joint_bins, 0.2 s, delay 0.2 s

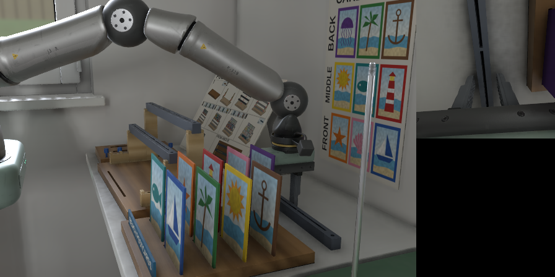R joints 23 65 1 57 -1 58 71, 675 -259 19, 0 1 -100, -100 5 0, 34. Torso joints 461. Base. Camera 226 -974 348, 35 91 -22, 93 -35 0

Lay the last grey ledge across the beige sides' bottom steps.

128 127 128 128 128 128 128 0 128 128 128 128
